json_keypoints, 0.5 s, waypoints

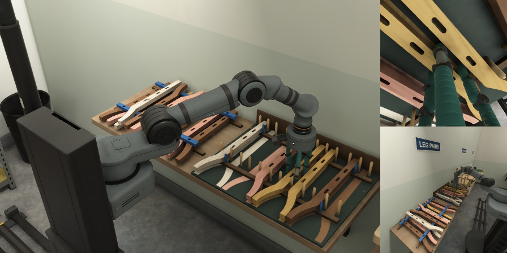R 626 -303 39, -1 1 -100, 0 -100 -1, 52. Base. Camera -539 -914 1159, 59 57 -57, 67 -74 -5
{"arm": {"points": [627.4, -304.3, 159.2, 626.1, -267.5, 39.4, 626.3, -339.4, 38.9]}, "base": [0.0, 0.0, 0.000]}

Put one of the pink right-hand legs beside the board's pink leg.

{"arm": {"points": [627.2, -268.5, 230.9, 626.4, -231.7, 111.2, 626.2, -303.6, 110.7]}, "base": [0.0, -0.1, 0.000]}
